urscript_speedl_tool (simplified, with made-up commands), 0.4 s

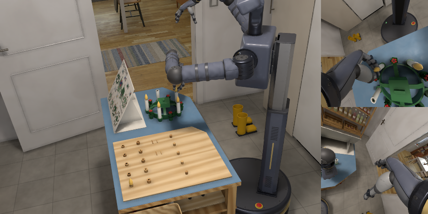R 104 680 2013, 0 100 0, -93 0 36, 96, tips 15 -12 123, 21 106 124, 4 106 125, -13 107 122, -28 104 102. L 18 1040 1829, -39 90 -20, -80 -44 -41, 12, tips 16 -33 124, 24 -60 125, 6 -61 125, -10 -43 56, -22 -41 51. Base. Camera 1161, -4 54 84, 100 8 0

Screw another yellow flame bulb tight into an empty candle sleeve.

right: speedl(in_tool([0.000, 0.000, 0.000, 0.00, 0.00, 0.00]), a=5)
right: rq_move(0)
right: set_thumb([0.000, 0.000, 0.000])
right: set_index([0.000, 0.000, 0.000])
right: set_middle([0.000, 0.000, 0.000])
right: set_ring([0.000, 0.000, 0.000])
right: set_little([0.000, 0.000, 0.000])
left: speedl(in_tool([0.003, 0.002, 0.001, -0.01, -0.82, 1.68]), a=5)
left: rq_move(255)
left: set_thumb([0.000, 0.000, 0.000])
left: set_index([0.000, 0.000, 0.000])
left: set_middle([0.000, 0.000, 0.000])
left: set_ring([0.000, 0.000, 0.000])
left: set_little([0.000, 0.000, 0.000])
set_base([0.000, 0.000, 0.000])
